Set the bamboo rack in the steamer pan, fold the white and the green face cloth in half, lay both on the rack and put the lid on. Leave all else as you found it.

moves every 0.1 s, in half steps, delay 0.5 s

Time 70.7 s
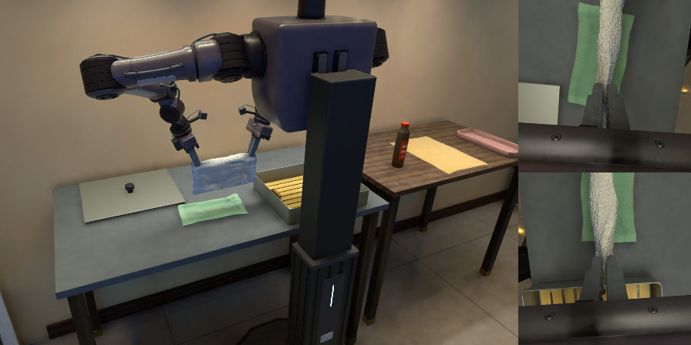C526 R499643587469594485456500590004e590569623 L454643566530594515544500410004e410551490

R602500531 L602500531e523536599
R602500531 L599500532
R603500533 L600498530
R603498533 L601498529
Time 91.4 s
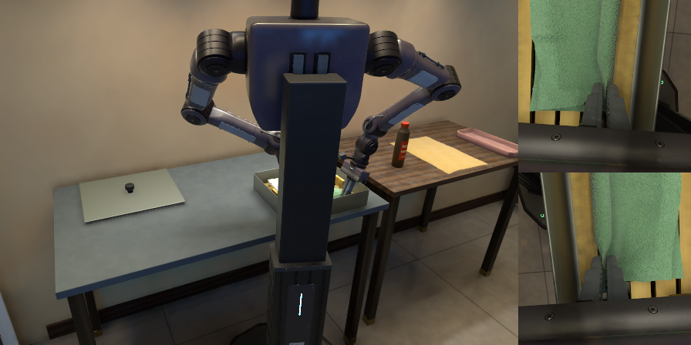C526 R588686589469594485457500590004e647567564 L547686569531594514543500410005e451593568

hold
hold
hold
hold
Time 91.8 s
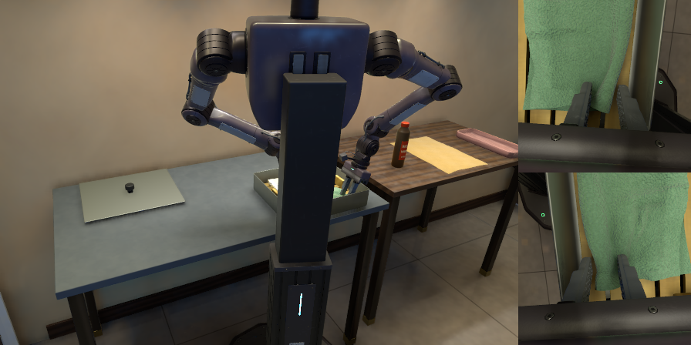C526 R589687589469594485457500590028e647566563 L547686569531594514544500410028e452594567

R494500498 L496498499
L493498500
R497498498
hold
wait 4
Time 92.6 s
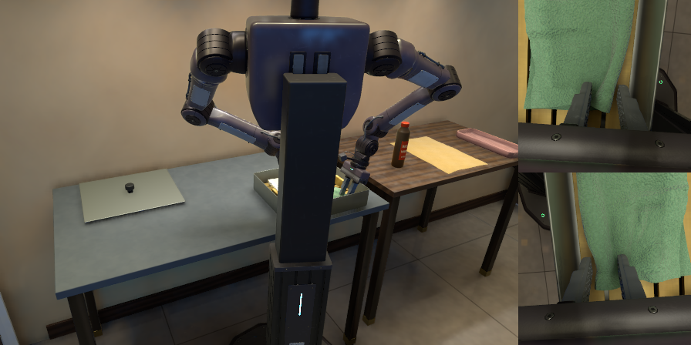C526 R588687589469594485457500590028e647567563 L546686569530594514544500410028e451593567

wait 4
R498496499 L499496497
R499480497 L499482497
R499462497 L498464499
R499444494 L498444499
R501432496500500500540 L491432499503500499540
R504436501500502500540 L462440503503494499540e457478500
R508450506498506499540 L430456511504486498540e431468492
